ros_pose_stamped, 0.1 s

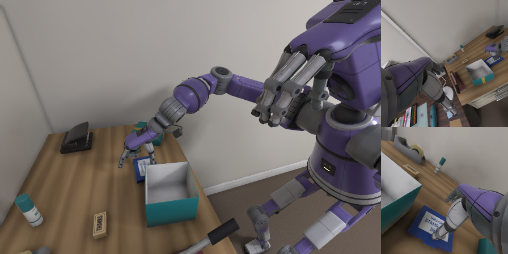R 710 -223 40, 13 0 -99, 99 0 13, 62, tips 15 -7 124, 15 97 126, 6 43 74, -10 40 66. L 492 80 368, 0 0 -100, -100 0 0, 96, tips 15 12 123, 21 -106 124, 4 -106 125, -13 -107 122. Camera 730 244 465, -35 -78 -52, -93 36 8
right_pose: {position: {x: 0.7105, y: -0.2232, z: 0.0399}, orientation: {x: 0.706, y: 0.705, z: 0.046, w: 0.045}}
right_gripper: {position: 0.0623}
right_thumb: {thumb_x: 0.0154, thumb_y: -0.0071, thumb_z: 0.1238}
right_index: {index_x: 0.0150, index_y: 0.0972, index_z: 0.1258}
right_middle: {middle_x: 0.0057, middle_y: 0.0432, middle_z: 0.0744}
right_ring: {ring_x: -0.0102, ring_y: 0.0401, ring_z: 0.0662}
left_pose: {position: {x: 0.4922, y: 0.0800, z: 0.3679}, orientation: {x: 0.707, y: -0.707, z: 0.000, w: 0.000}}
left_gripper: {position: 0.0960}
left_thumb: {thumb_x: 0.0150, thumb_y: 0.0120, thumb_z: 0.1231}
left_index: {index_x: 0.0211, index_y: -0.1056, index_z: 0.1242}
left_middle: {middle_x: 0.0040, middle_y: -0.1062, middle_z: 0.1253}
left_ring: {ring_x: -0.0125, ring_y: -0.1069, ring_z: 0.1215}

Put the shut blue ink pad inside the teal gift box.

right_pose: {position: {x: 0.7009, y: -0.2149, z: 0.0408}, orientation: {x: 0.707, y: 0.706, z: 0.029, w: 0.029}}
right_gripper: {position: 0.0641}
right_thumb: {thumb_x: 0.0154, thumb_y: -0.0081, thumb_z: 0.1238}
right_index: {index_x: 0.0150, index_y: 0.1012, index_z: 0.1248}
right_middle: {middle_x: 0.0057, middle_y: 0.0432, middle_z: 0.0745}
right_ring: {ring_x: -0.0102, ring_y: 0.0401, ring_z: 0.0663}
left_pose: {position: {x: 0.4921, y: 0.0800, z: 0.3681}, orientation: {x: 0.707, y: -0.707, z: 0.000, w: 0.000}}
